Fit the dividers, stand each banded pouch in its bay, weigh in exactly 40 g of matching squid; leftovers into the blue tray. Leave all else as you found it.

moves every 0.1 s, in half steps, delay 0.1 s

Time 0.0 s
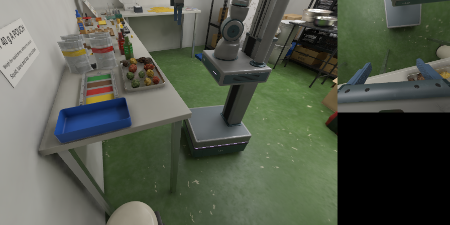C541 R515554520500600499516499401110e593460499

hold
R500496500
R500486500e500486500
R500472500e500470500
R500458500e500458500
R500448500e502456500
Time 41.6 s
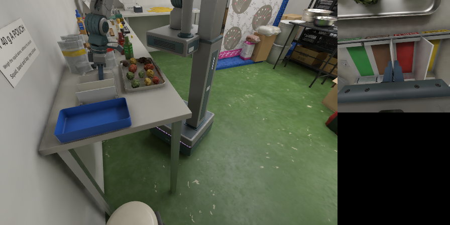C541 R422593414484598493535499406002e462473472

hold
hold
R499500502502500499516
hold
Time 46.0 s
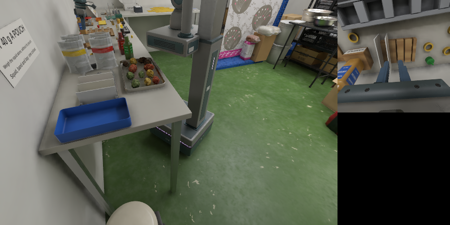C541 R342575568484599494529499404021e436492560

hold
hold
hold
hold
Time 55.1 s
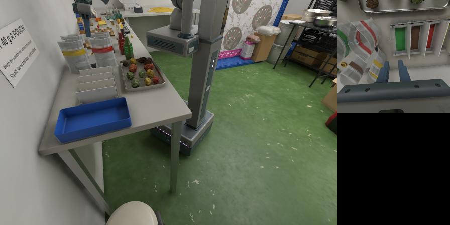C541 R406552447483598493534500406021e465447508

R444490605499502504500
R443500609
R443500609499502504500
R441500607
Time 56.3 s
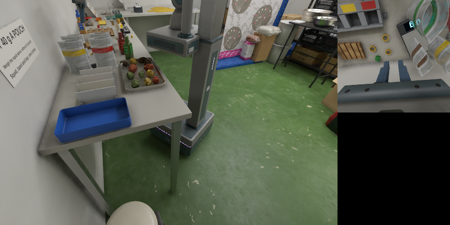C541 R372552511475597491532499405021e458451542

R446536604499502504500
R446534604499502504500
R448534604499502504500
R449534602499502504500
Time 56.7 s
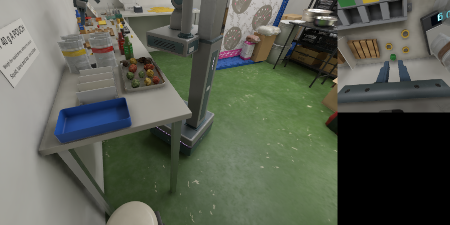C541 R362559530473596491531500405021e452460553

R447536602499502504500
R447536602
R446536604501502504500
R447534602498502506500
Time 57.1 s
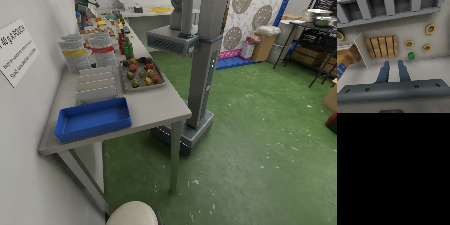C541 R350567553471595490530500405021e447473563

R449534600
R457530588499502504500
R465524570
R480512538
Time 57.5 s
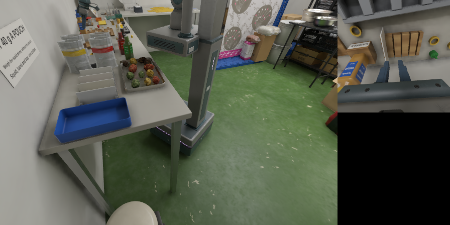C541 R340574573469594490529499404021e441491570

R492504514
hold
hold
R499522496
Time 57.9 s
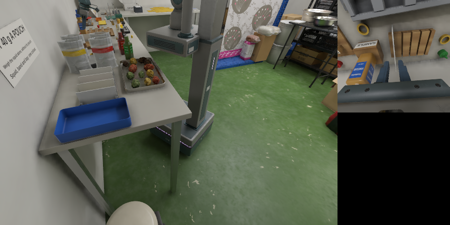C541 R337575578468594490529500404021e440497571

R498546493
R498564493
R499562498
R500556500
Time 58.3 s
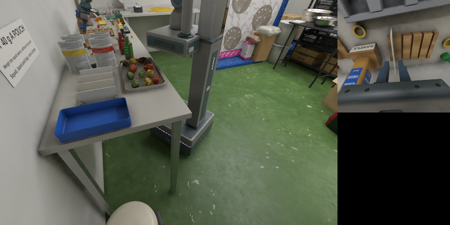C541 R336583577468594490529500404021e438501571

R500548500
R500530500
R500512500
hold
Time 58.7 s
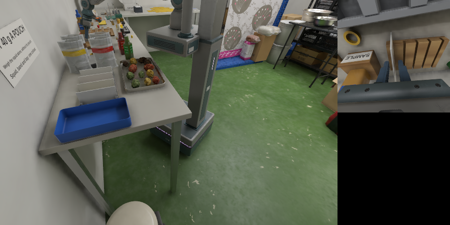C541 R336592577468594490529500404021e437507570

R502500499500500500479
hold
hold
hold
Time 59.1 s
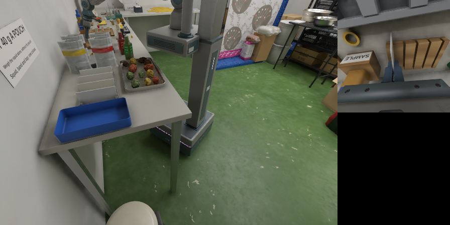C541 R337593577468594490529500404002e437506571

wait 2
R499466502
R502434501
R519412484499500502500
R539416462499498502500
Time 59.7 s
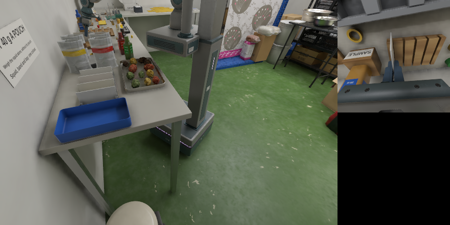C541 R336587577467594490529500404002e438502571

R556424444499498502500e548384506
R567436433
R570444427498498501500
R570444427
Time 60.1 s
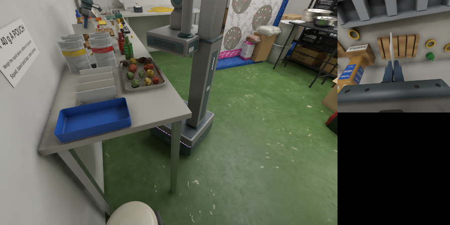C541 R347572567466594490529500404002e447480571

R569444425499498502500
R568444422
R559444416498498501500
R552442412
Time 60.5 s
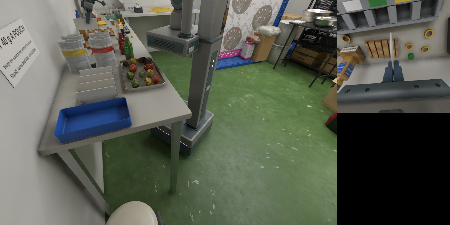C541 R361560552465593489530501405002e457461565

R544442408
R541442405499498502500
R539444405
R539444405499498502500
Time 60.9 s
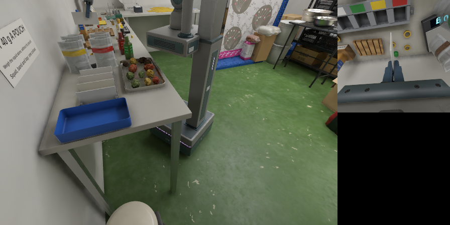C541 R371549534464592488531500405002e466448555

R539444405499498502500
R539444405
R541446405498498501500
R540448403
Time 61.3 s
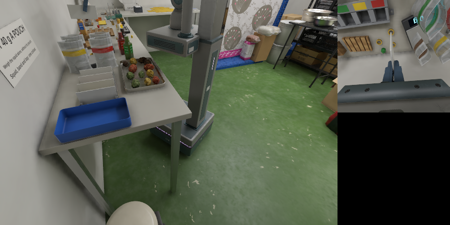C541 R379537515463592488532500405002e474440544

R543462399499498502500
R544476396499498502500
R545492392499498502500
R544500394498498501500
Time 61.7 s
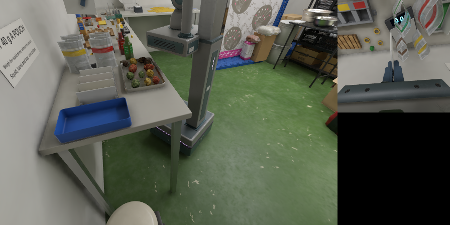C541 R388529494461591487533500406002e481435534

R544512394497498503500
R543524398
R543538398499498502500
R540546401499498502500
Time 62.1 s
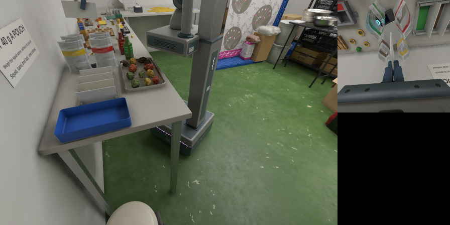C541 R397531473460590485534500406002e483434525

R539554407
R537564414499500504500
R527582435e470528439
R518600455e465536435
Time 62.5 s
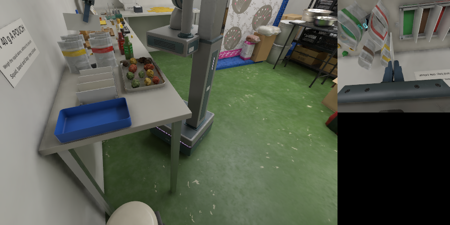C541 R405542454459590485535500406002e479437512

R511612474e465540427
R509614480498498499500e476544415
R508606486e488546410
R504598491e500550405
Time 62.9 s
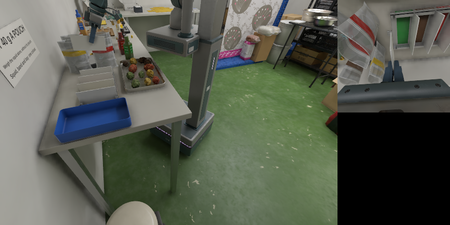C541 R408564447459590484535500406002e472445497

R503584495e510548405
R501568496e518546414
R501538498e516530444
Re508512477
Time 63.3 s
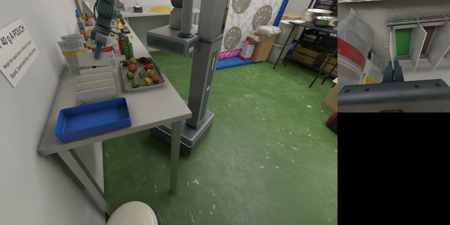C541 R408580445459590484535499406002e473455479

Re503500497
R499500502e500500500
Re500500500
Re499500502
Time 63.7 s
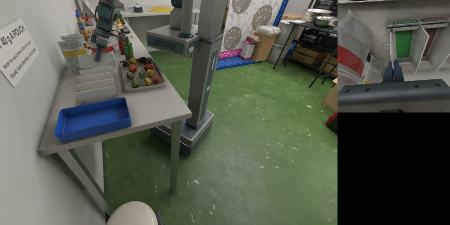C541 R408583445459590484535499406002e475457476

hold
hold
R502514499
R506530500
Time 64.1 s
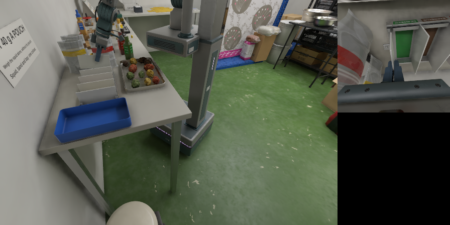C541 R408584445459590484535499406002e474457476

R510534501499500502500
R514526504
R510520503503500497500
R503520503505500489500
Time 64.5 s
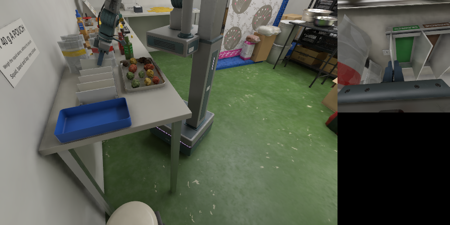C541 R409589445458589483535499406002e477461469

R499522502507500481500
R496518501507500481500
R498508501504500486500
hold
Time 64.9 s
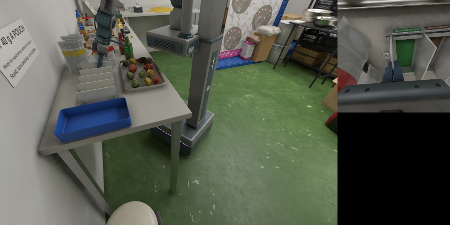C541 R409593445466593488535500406002e465463479

R499500502500500500500
hold
hold
R500500500500500500516
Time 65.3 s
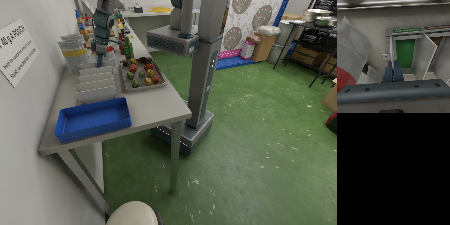C541 R409593445468594488535500406002e462463482

hold
hold
hold
R499494502
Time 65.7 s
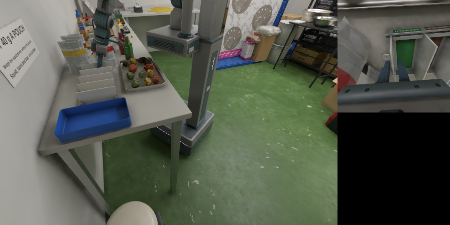C541 R409593445469594488535500406018e462463482

R499468502
R499438502
R501418504501494498500
R504420507503486497500
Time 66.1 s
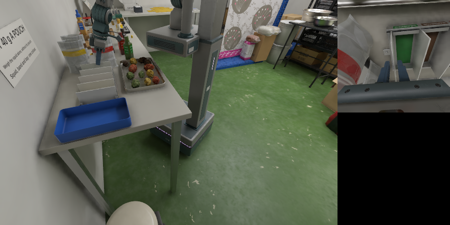C541 R409585445468594488535500406018e463459486

R504440509505476495500e487472575
R504462507505468495500e478488569
R502474509506462493500
R504476509506462493500
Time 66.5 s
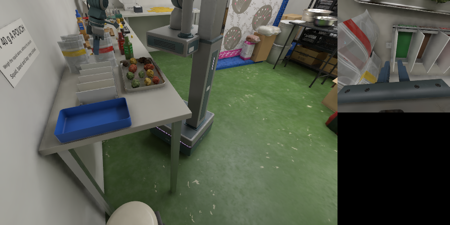C541 R409575446473595486549501413018e461453501

R505474512508462494500
R505474512507462496500
R505474512506460493500
R505476512506460493500
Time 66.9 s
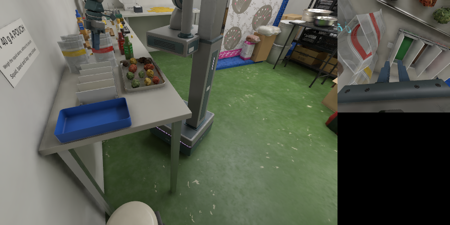C541 R410569449481597484573503432018e457453512

R505474512508462494500
R507476512508462494500
R507476514506462493500
R506476516506462493500
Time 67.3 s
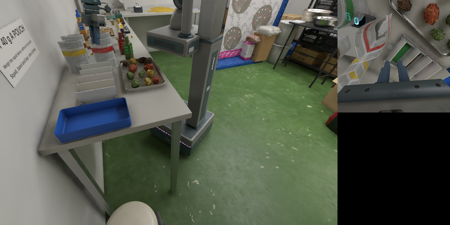C541 R412564451490598485589502455018e454454520

R504476516507462496500
R505478514507462496500
R505482514507460498500
R505486514509460498500
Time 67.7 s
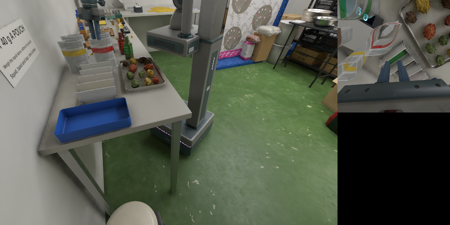C541 R413559454497599488598500480018e453455525

R503488511510462501500
R503488511510462501500e493508511
R503486513508462500500
R502486515508462500500
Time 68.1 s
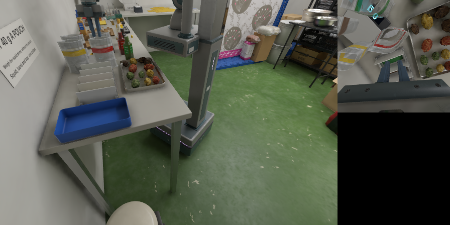C541 R413556456500600494600501508018e451456528

R503488513508462500500
R503490511508464500500
R500494508506478502500
R499496504
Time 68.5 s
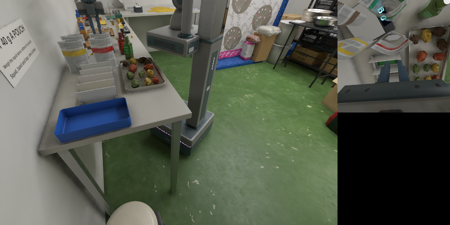C541 R414554459501600499594500534018e451457529

R502498501500498500500
hold
hold
R493506521500498500500
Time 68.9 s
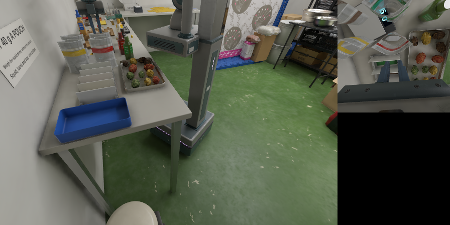C541 R414554459500600500594500535018e451457529

R483516541500496500500
R481532551500496500500
R485548544500496500500
R492564523
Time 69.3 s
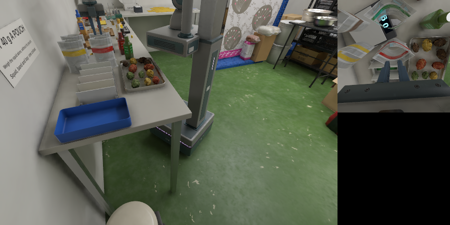C541 R411558467500600500593500537018e450458533

R498574508
R500572500
R500558500500500500540
R500532500499500502540e486520498
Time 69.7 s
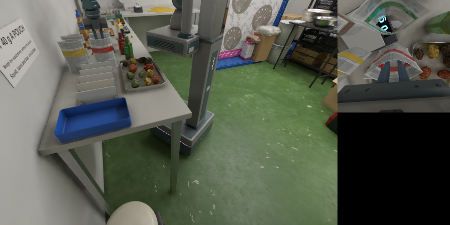C541 R410572468501600500592500538019e446464533

R499512502499500502531e493508502
R500500500500500500500
hold
hold
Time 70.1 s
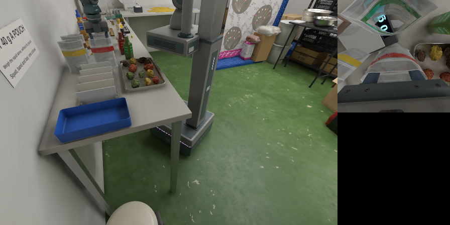C541 R410575468500600500592500538062e444466533

hold
hold
hold
R499468502
R502436501
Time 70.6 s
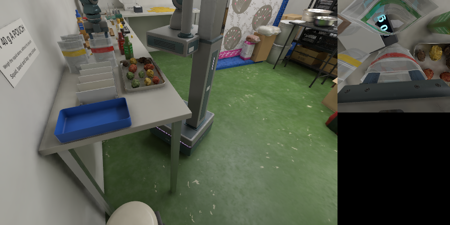C541 R410575468500600500592500538062e444466533

R507408489
R516406471
R529424443
R544450418500502500500
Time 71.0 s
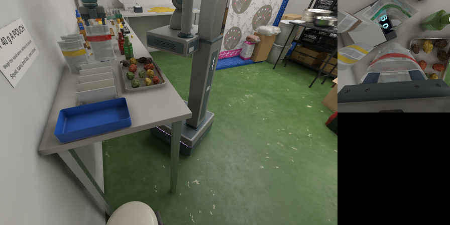C541 R412557465500600500592500538062e450459533

R550474401e503498441
R551490398500502500500
R542498395
R530500392500502500500
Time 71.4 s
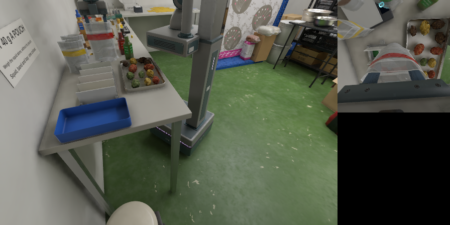C541 R420552448500600500593500537062e451457522

R510500389
R494502389500502500500
R483500388498502499500
R482500392
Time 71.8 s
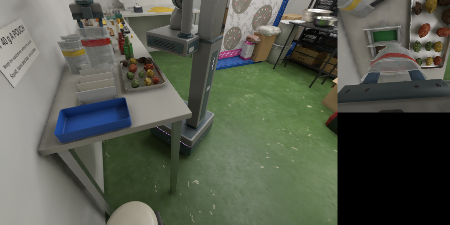C541 R423552426500600500593500536062e449464505

R483502407500502500500
R486504428
R492504459
hold
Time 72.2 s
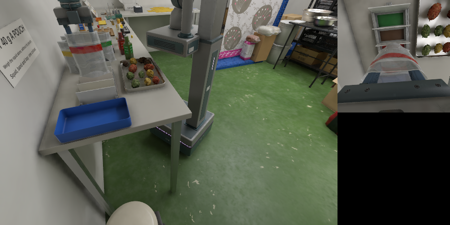C541 R420553405501600500594499535062e449475487

hold
hold
hold
R503506495
R504516491
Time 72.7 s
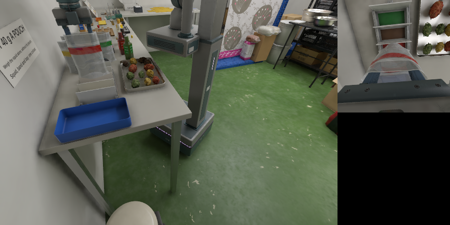C541 R420553404500600500594500535062e449477485

R504534493500498500500e491520494
R503548497e488524497
R502562501e486528496
R500568500
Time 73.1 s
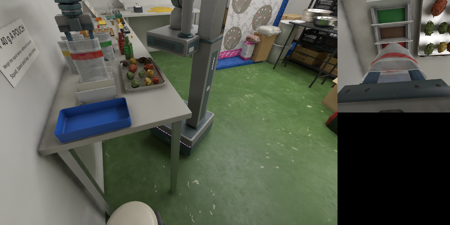C541 R421559403500600500593500536062e448480484

R500566500
R500556500
R500534500
hold
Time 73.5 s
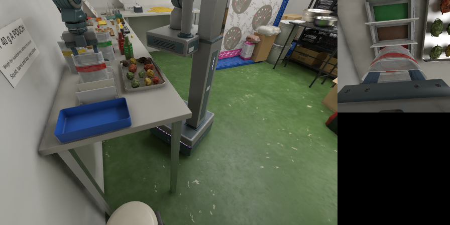C541 R420572403500600500593500536062e446486483

hold
R502498501500500500490
R502498501500500500490
R500498500500500500490
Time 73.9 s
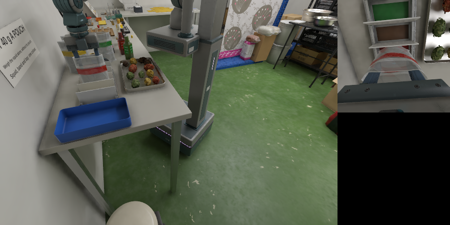C541 R420574403500600500593500536062e446486482

R499498502500500500490
R499500502500500500469
hold
hold
